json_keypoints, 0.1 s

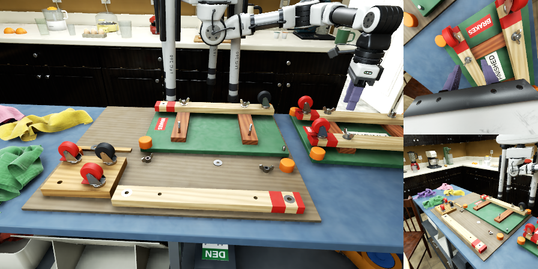R 740 271 968, 0 -1 -100, -81 58 -1, 46. Base. Camera 1249 -339 1263, -81 24 -54, 27 96 2
{"arm": {"points": [740.4, 272.9, 1088.3, 767.2, 252.0, 968.5, 713.1, 290.7, 968.1]}, "base": [0.0, 0.0, 0.000]}

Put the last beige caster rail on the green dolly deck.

{"arm": {"points": [740.1, 272.6, 1088.5, 767.0, 251.8, 968.7, 712.9, 290.5, 968.3]}, "base": [11.8, 25.0, -0.024]}
